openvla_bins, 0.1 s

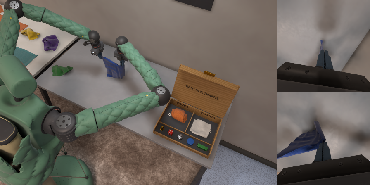R -124 -211 1763, -4 63 78, 91 35 -24, 2. L -294 -275 1804, 11 54 83, 42 -78 46, 2. Base. Camera 2258, 4 -63 -78

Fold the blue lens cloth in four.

125 136 127 128 128 128 1 125 135 127 131 128 128 1 128 128 128
